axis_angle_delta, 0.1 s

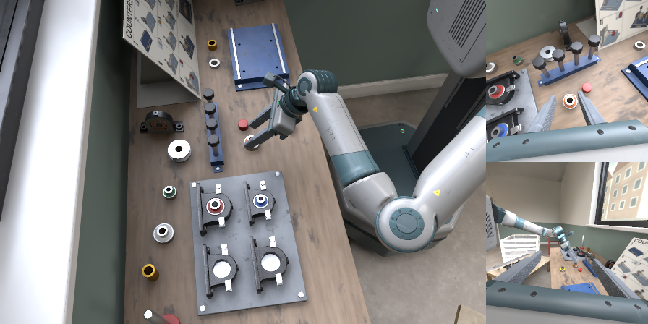R 458 -301 253, 26 96 -7, 96 -27 -10, 128. L 639 86 62, 54 -18 -82, -33 -94 -1, 54. Camera 727 674 937, -5 -50 -86, -99 17 -4

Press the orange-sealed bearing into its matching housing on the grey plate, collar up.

right position: 0.0 0.1 0.0; rotation: -0.61 -0.79 -0.04 0.1
left position: -0.2 -0.6 -0.7; rotation: -0.38 -0.08 -0.92 1.1
